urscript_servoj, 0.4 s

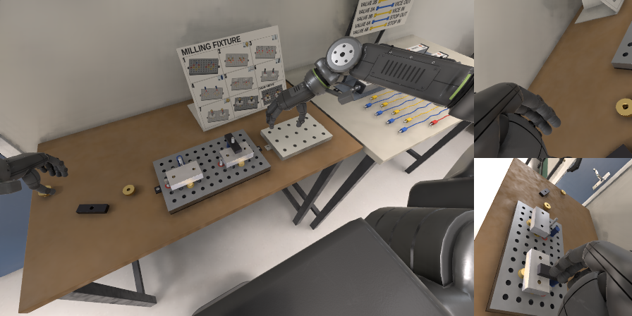R joints 118 86 -120 108 119 -62 -51, 430 -341 197, 0 0 -100, 42 91 0, 63, tips 13 2 104, 18 77 105, 3 77 105, -11 77 102, -24 79 90. L joints 110 61 -121 110 76 -40 30, 535 235 167, 0 0 -100, -90 44 0, 34, tips 13 -16 104, 18 -62 105, 3 -63 105, -11 -63 103, -23 -65 91. Torso joints 768. Base. Camera 120 -34 581, 55 -28 -79, -45 -89 0
servoj([2.0631, 1.5041, -2.1001, 1.8934, 2.0777, -1.0735, -0.8949]) # right
rq_move(56) # right
set_thumb([0.013, 0.002, 0.104]) # right
set_index([0.018, 0.077, 0.105]) # right
set_middle([0.003, 0.077, 0.105]) # right
set_ring([-0.011, 0.077, 0.102]) # right
set_little([-0.024, 0.079, 0.090]) # right
servoj([1.9200, 1.0733, -2.1160, 1.9213, 1.3306, -0.7017, 0.5153]) # left
rq_move(148) # left
set_thumb([0.013, -0.016, 0.104]) # left
set_index([0.018, -0.062, 0.105]) # left
set_middle([0.003, -0.063, 0.105]) # left
set_ring([-0.011, -0.063, 0.103]) # left
set_little([-0.023, -0.065, 0.091]) # left
set_torso([0.768])
set_base([0.000, 0.000, 0.0000])

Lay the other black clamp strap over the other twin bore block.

rq_move(57) # right
set_thumb([0.012, 0.002, 0.104]) # right
servoj([1.7217, 1.0218, -2.1340, 1.8529, 1.1047, -0.5588, 0.6540]) # left
rq_move(130) # left
set_thumb([0.013, -0.014, 0.104]) # left
set_index([0.018, -0.065, 0.105]) # left
set_middle([0.003, -0.065, 0.105]) # left
set_ring([-0.011, -0.066, 0.103]) # left
set_little([-0.023, -0.068, 0.091]) # left
set_base([0.000, 0.000, -0.0004])
